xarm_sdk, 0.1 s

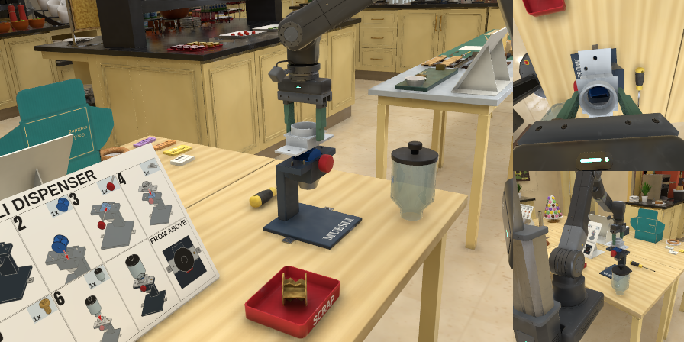R 587 -37 991, 0 0 -100, 95 -30 0, 67. Base. Camera 281 1008 1325, 35 -86 -36, -93 -36 -6
arm.set_servo_cartesian([587.3, -37.1, 990.7, 179.9, -0.2, 72.7])
arm.set_gripper_position(518)
base.move(0.0, 0.0, 0.0)

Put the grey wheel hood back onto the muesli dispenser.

arm.set_servo_cartesian([584.2, -40.7, 988.1, 179.9, 0.2, 74.6])
arm.set_gripper_position(442)
base.move(0.0, 0.1, 0.0)
